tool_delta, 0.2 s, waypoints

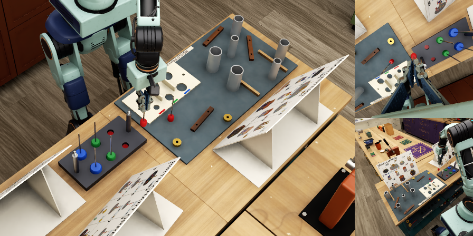R 21 1349 1015, 0 100 0, -85 0 -53, 2. Base. Camera 1539, 7 81 58, 100 -9 0

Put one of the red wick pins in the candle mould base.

R501537531499500500498 B500500500
